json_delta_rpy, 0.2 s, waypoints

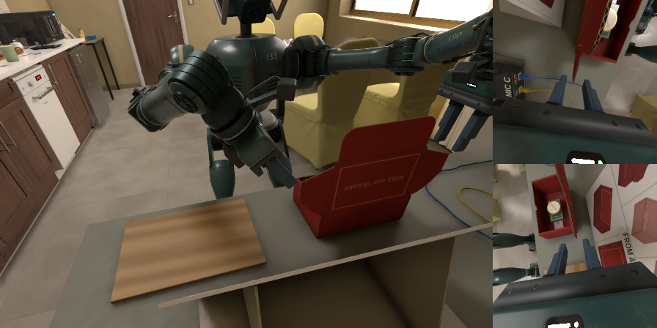R 599 -42 981, -3 58 -81, 100 6 0, 30. L 582 298 990, -1 -9 -100, -100 -5 1, 30. Base. Camera 929 -158 1241, -82 12 -56, 18 98 -4

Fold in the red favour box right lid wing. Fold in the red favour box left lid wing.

{"right": {"position": {"x": 0.7, "y": 12.2, "z": -20.0}}, "left": {"position": {"x": -1.6, "y": -3.2, "z": -15.0}, "rotation": {"roll": -0.4, "pitch": -0.2, "yaw": 0.5}}, "base": {"forward": 0.0, "left": -0.1, "turn_left": 0.0}}
